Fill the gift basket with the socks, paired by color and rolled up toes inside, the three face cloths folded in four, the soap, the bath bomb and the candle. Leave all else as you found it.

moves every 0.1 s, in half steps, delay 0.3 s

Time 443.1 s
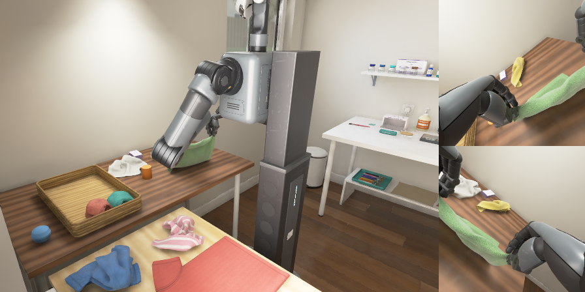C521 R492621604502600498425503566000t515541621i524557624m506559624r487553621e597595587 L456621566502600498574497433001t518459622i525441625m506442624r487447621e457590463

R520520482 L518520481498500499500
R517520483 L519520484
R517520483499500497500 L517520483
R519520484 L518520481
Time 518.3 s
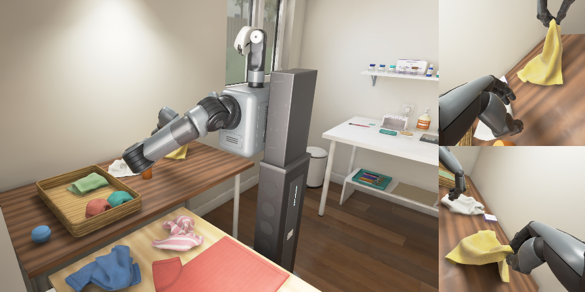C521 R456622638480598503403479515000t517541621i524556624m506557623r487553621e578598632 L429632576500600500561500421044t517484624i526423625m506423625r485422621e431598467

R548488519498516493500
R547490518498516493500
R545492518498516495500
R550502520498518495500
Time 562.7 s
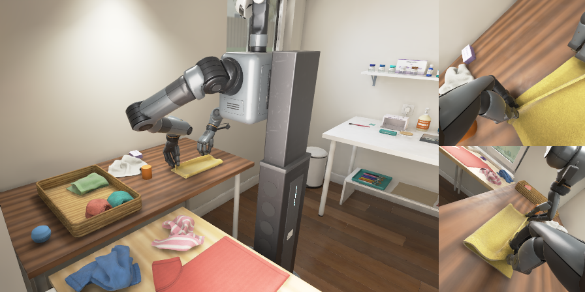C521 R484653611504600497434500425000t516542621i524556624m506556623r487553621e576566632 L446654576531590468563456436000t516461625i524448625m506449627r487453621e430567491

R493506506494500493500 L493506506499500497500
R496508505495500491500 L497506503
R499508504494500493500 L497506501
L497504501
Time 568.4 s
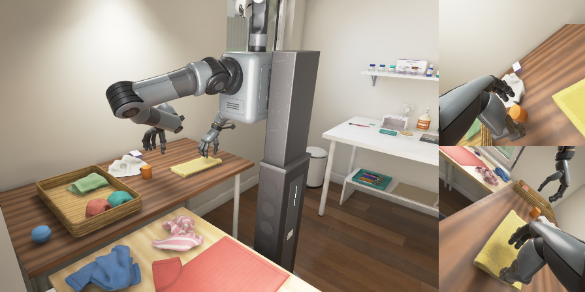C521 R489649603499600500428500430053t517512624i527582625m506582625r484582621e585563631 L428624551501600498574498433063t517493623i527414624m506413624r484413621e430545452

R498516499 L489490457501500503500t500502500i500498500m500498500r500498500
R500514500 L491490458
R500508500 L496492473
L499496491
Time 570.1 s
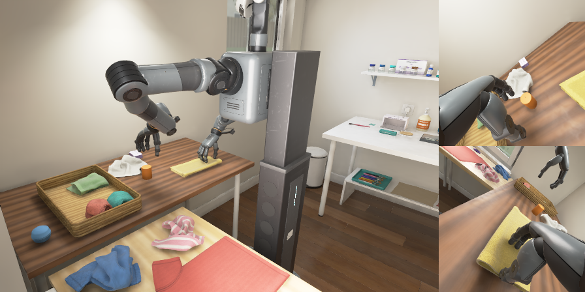C521 R488656602500600500428500431054t516511624i527582625m506582625r484582621e582567630 L424620537500600500574500433069t517496623i527411624m506410624r484410621e436530441

R500506500
R502506501
R502506501i500501500
R500506500
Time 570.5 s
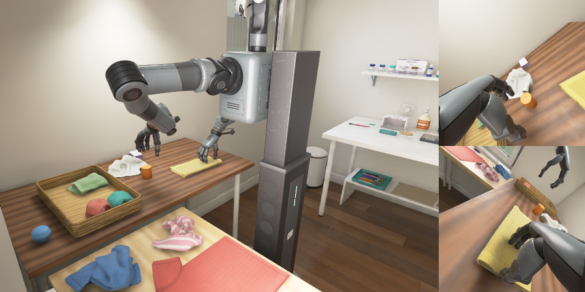C521 R488657602500600500428500431054t516511624i527582625m506582625r484582621e582568629 L424620537500600500574500433069t517496623i527411624m506410624r484410621e436530441

hold
Rt501500500m500501500
hold
R502504501t500503500i500498500m500498501r500498500
R503504503501500498500t500505500m500499500r501494500
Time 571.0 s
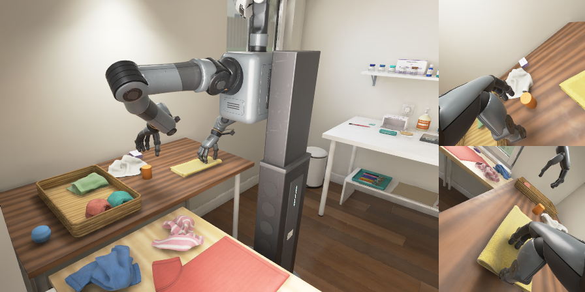C521 R488657602500600500428499431054t517511624i527582625m506582624r484582621e582568629 L424620537500600500574500433069t517496623i527411624m506410624r484410621e436530441

R505506504t501511499i500494499m500497499
R506506507t501515498i499491499m500495499r500495500
R506506507t501514498i499491499m500494500r500496500
R507506505t500510498i499492499m500494500r500495500
R507506505t500507499i499493499m500494500r501494500
R506506507t500506499i499493499m500494500r501494500
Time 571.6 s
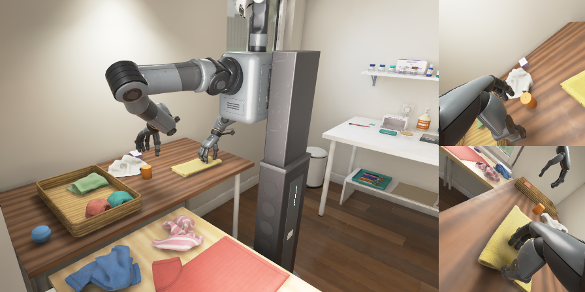C521 R489657603500600500428500431042t517520623i526577624m506579624r485577621e582568629 L424620537500600500574500433069t517496623i527411624m506410624r484410621e436530441

R508506507i500494500m500495500
R508506507t500505499i500494500m500496500r500496500
R509506506t500505500i500495500m500496500r500496500
R507506505t500505499i500495499m500496500r500496500
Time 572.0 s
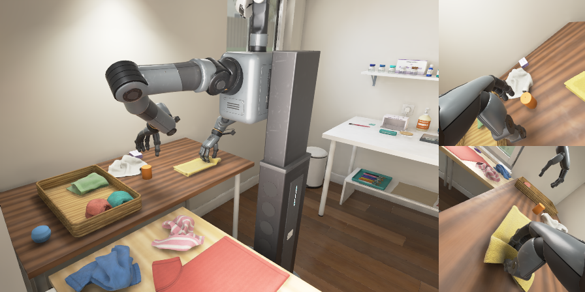C521 R489657603500600500428499431023t518531621i526569623m506572624r485570621e583568629 L424620537500600500574500433069t517496623i527411624m506410624r484410621e436530441

R507506505i500495499m500496500r500496500
R506506507t500504499i500495499m500496500r500496500
R506506507
R508506507t501504499i500495499r500498500
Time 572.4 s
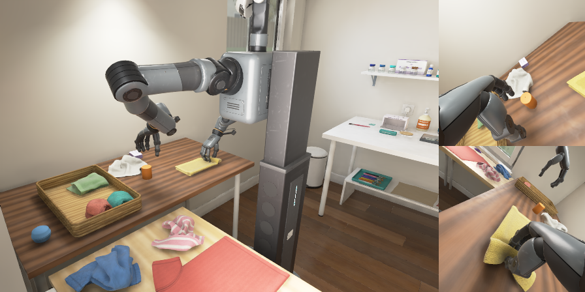C521 R490657604500600500428499431014t518536621i525565624m506567623r486566621e583567630 L424620537500600500574500433069t517496623i527411624m506410624r484410621e436530441

Rt501504499m500498500r500498500
R507508505t501505499i500495499m500497500
R507506505r500498500
R507506505
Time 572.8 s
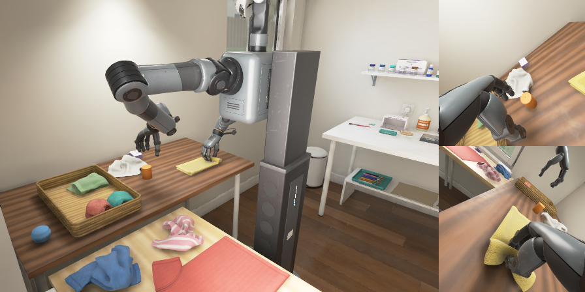C521 R491658605500600500428500431010t517537621i525563623m506564623r486562621e584567630 L424620537500600500574500433069t517496623i527411624m506410624r484410621e436530441

R507508505t500505499i500495499m500497500r500498500
Ri500494499
Rt501506499
R505506504m500496499r500498500
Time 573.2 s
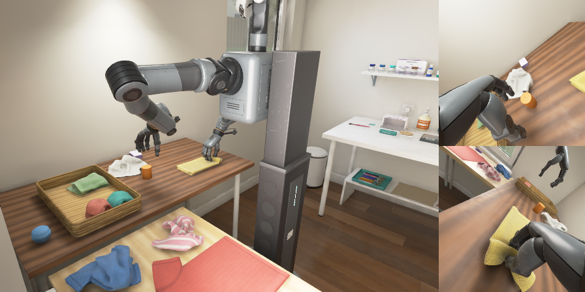C521 R492658605500600500428499431009t518537621i525562623m506563624r486560621e584566630 L424620537500600500574500433069t517496623i527411624m506410624r484410621e436530441

Rt501507498i499494498
R505508504i499493498r500498499
Rm500496499
hold
Rr500499500
R503506503t501507498
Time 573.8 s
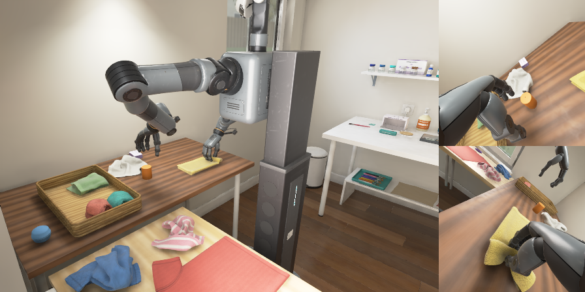C521 R492657606500600500428499431008t518538622i525561624m506562624r486558621e584566630 L424620537500600500574500433069t517496623i527411624m506410624r484410621e436530441

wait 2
R500492500503500497500m500496499r500499500
R497478497504500495500
R494470493504500495500t501508497i499493498
R492466493504500495500r500499500
R489468489504500495500
R487472489506500496500m500496499
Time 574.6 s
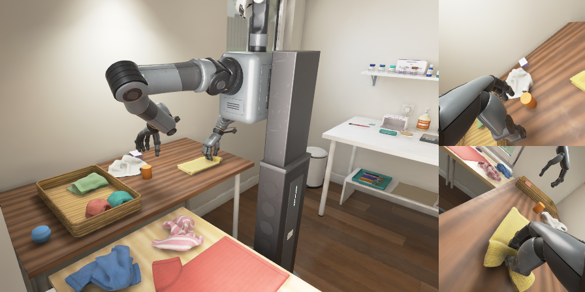C521 R492654605502600502428502431007t517537622i525561624m506562624r487557621e585565631 L424620537500600500574500433069t517496623i527411624m506410624r484410621e436530441

R487474489507500494500
R485474488505500493500
R485474488504500495500
R486476486504500495500
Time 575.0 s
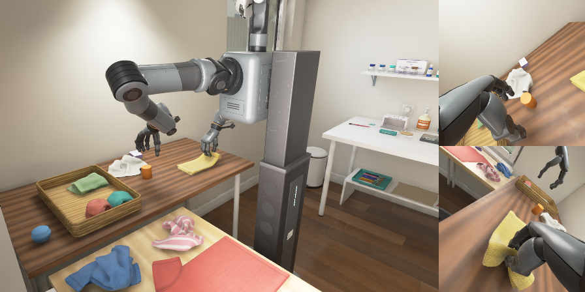C521 R490649604505600505428507431007t517537622i525560624m506561624r487557621e583564631 L424620537500600500574500433069t517496623i527411624m506410624r484410621e436530441

R485482483507500494500
R481490482507500492500
R480492479507498492500
R479492481507498492500
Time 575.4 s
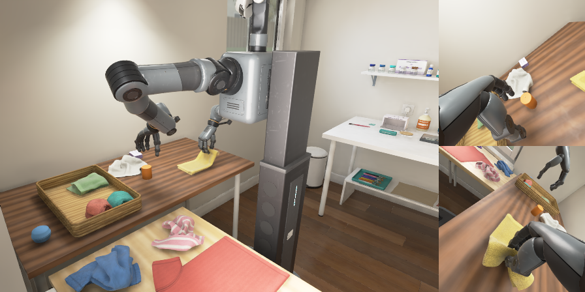C521 R486643601510599509428513432007t517537622i525560624m506561624r487556621e579564632 L424620537500600500574500433069t517496623i527411624m506410624r484410621e436530441

R479492481507500492500
R480492479507500492500
R480498479507500492500i499494498
R478508479507500492500t501510497
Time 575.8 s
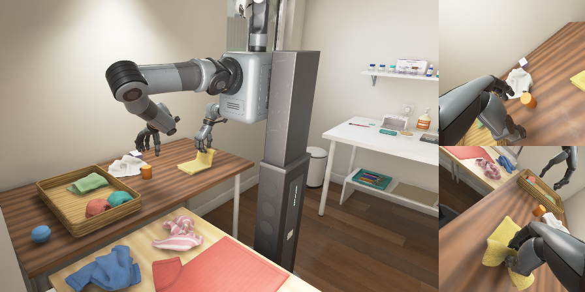C521 R482641596516598515430521432007t517537622i525560624m506561624r487556621e572567632 L424620537500600500574500433069t517496623i527411624m506410624r484410621e436530441

R478512480509500493500
R478512480507500492500
R480512479507500492500r500499500
R480514479507500492500
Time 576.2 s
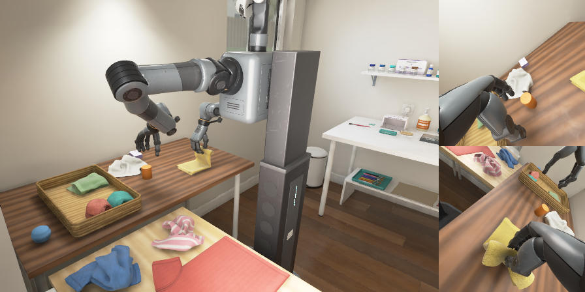C521 R478641593521596519431528434007t517536622i525560624m506560624r487556621e565569631 L424620537500600500574500433069t517496623i527411624m506410624r484410621e436530441

R479518481509500493500
R479526481510500491500
R480530479510500491500
R481528482508500490500
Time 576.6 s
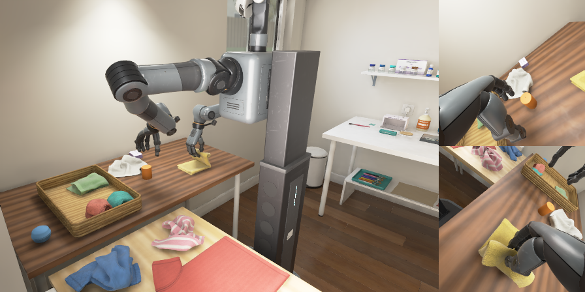C521 R474644589526593525433536436007t517536622i525560624m506560624r487556621e556572628 L424620537500600500574500433069t517496623i527411624m506410624r484410621e436530441

R489516489
R495504496503500499500
hold
hold
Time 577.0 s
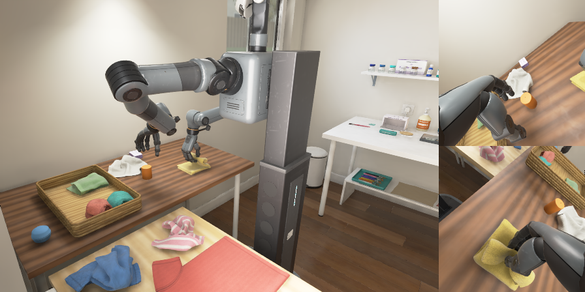C521 R470649585533589531436546439007t517536622i525559624m506560624r487556621e546575623 L424620537500600500574500433069t517496623i527411624m506410624r484410621e436530441

R497500497
R492502493
R488502491500502500500
R490502492
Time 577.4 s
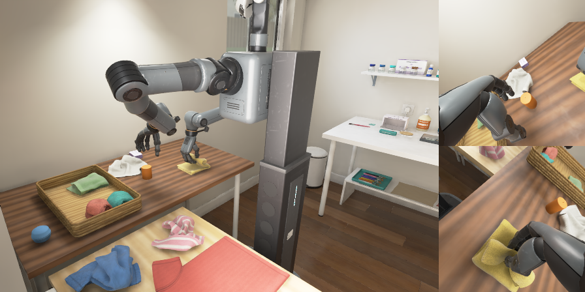C521 R469650584534589532436547439007t517536622i525559624m506560624r487556621e545576622 L424620537500600500574500433069t517496623i527411624m506410624r484410621e436530441

R490504492
R492508493
hold
R499502497
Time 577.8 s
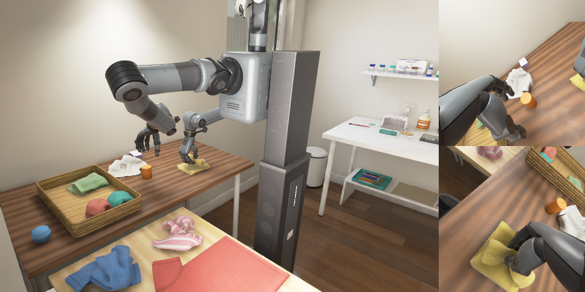C521 R467650583534589532435547440007t517536622i525559624m506560624r487556621e543576621 L424620537500600500574500433069t517496623i527411624m506410624r484410621e436530441

hold
hold
R498500499499500502500
R497500497497500503500
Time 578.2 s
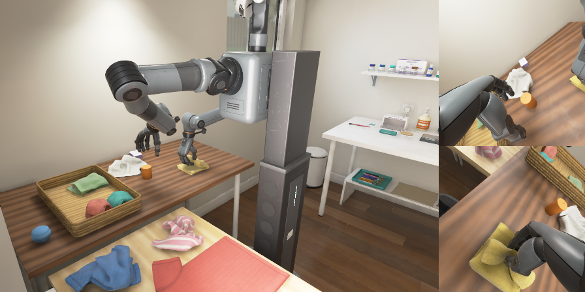C521 R466652582534589532435547440007t517536622i525559624m506560624r487556621e542577620 L424620537500600500574500433069t517496623i527411624m506410624r484410621e436530441

R495500496496500505500t501506498i500496499m500498499r500502500
R495498496496500505500t500499500i500501500m500501500r499506500
R495498496496500505500t500492501i501506501m500506500r499509500
R495500496494502504500i500504501m500504500
R495500496494502504500t500488501i501509500m500508500r499509500
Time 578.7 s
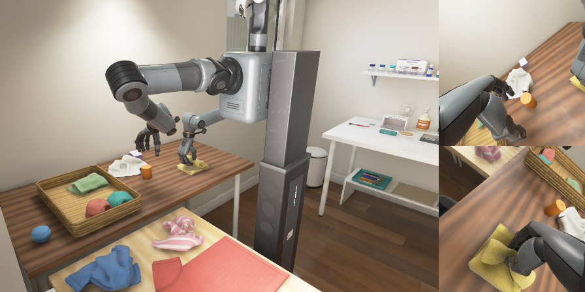C521 R465652581532590530434544439007t517536622i525560624m506561624r487557621e543577620 L424620537500600500574500433069t517496623i527411624m506410624r484410621e436530441

R497500497495500507500t500495500i500503500m500502500r500503500
R497496497492500510500t500493500i501507500m500506500r499507500
R498494499489500511500t500498500i500502500m500502500r500503500
R500492500489500513500t500493500i501507500m500507500r499508500
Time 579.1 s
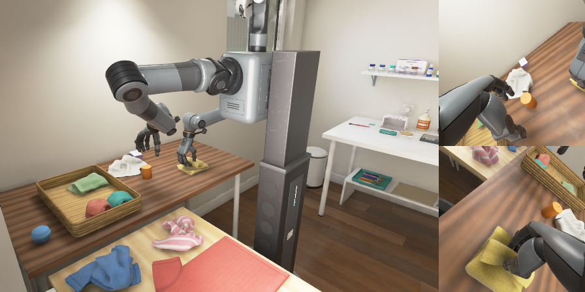C521 R464652580529592526432540438021t517528623i525565625m506566624r486565621e544578620 L424620537500600500574500433069t517496623i527411624m506410624r484410621e436530441

R498492499488500515500t500498500i500502500m500502500r500502500
R498492499486500514500t500493500i501507500m500507500r499507500
R499492497486500514500t500498500i500502500m500502500r500502500
R502488501485500516500t500493500i501507500m500507500r499507500
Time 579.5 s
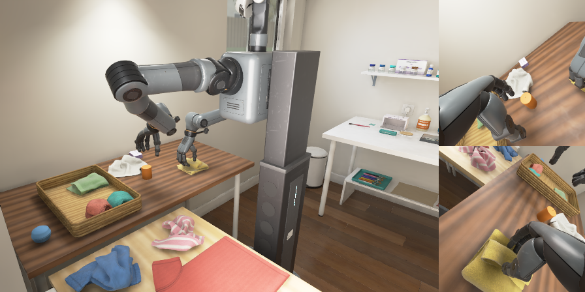C521 R463650579520596519429528435035t517521623i526573625m506573624r485573621e550578621 L424620537500600500574500433069t517496623i527411624m506410624r484410621e436530441

R505484504485500516500t500498500i500502500m500502500r500502500
R506482507485500516500t500493500i501506500m500506500r499506500
R506482507484502518500t500498500i500501500m500502500r500502500
R506482507484502518500t500494500i500505500m500506500r500505500
